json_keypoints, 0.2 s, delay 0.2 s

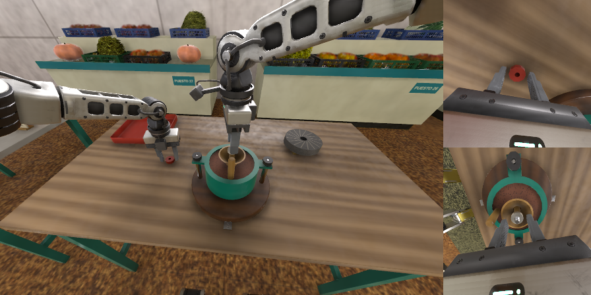R 432 -6 184, 0 0 -100, 99 14 0, 39. L 523 237 23, 0 0 -100, 19 -98 0, 46. Base. Head 3 41. Camera 124 5 438, 75 5 -66, 6 -100 0
{"right": {"points": [432.0, -6.4, 304.0, 402.7, -10.4, 184.0, 461.4, -2.2, 184.0]}, "left": {"points": [523.7, 236.5, 143.2, 529.7, 204.4, 23.2, 517.1, 268.9, 23.3]}, "base": [0.0, 0.0, 0.000], "head": [0.061, 0.719]}

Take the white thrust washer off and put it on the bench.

{"right": {"points": [432.0, -6.4, 289.0, 402.8, -10.4, 169.0, 461.5, -2.2, 169.0]}, "left": {"points": [514.2, 236.4, 204.8, 513.8, 203.6, 84.7, 514.5, 269.4, 84.8]}, "base": [-0.2, 0.0, 0.000]}
